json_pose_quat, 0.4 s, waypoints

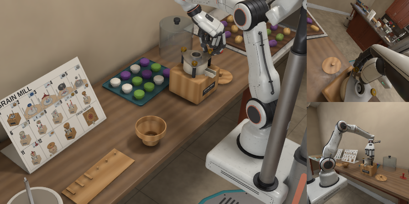R 473 -235 218, -1 1 -100, -93 -37 1, 18, tips 20 47 176, 34 86 178, 9 86 178, -14 57 85, -30 57 77. Base. Camera -418 1211 1275, 50 -59 -63, -76 -65 1
{"arm": {"position": [0.473, -0.235, 0.218], "rotation": [0.001, -0.827, 0.562, 0.008], "gripper": 0.018, "thumb": [0.020, 0.047, 0.176], "index": [0.034, 0.086, 0.178], "middle": [0.009, 0.086, 0.178], "ring": [-0.014, 0.057, 0.085], "little": [-0.030, 0.057, 0.077]}, "base": [0.000, 0.000, 0.000]}

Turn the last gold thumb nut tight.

{"arm": {"position": [0.473, -0.236, 0.218], "rotation": [0.005, -0.962, 0.272, 0.007], "gripper": 0.025, "thumb": [0.020, 0.042, 0.176], "index": [0.034, 0.089, 0.178], "middle": [0.009, 0.089, 0.177], "ring": [-0.014, 0.057, 0.086], "little": [-0.029, 0.057, 0.078]}}
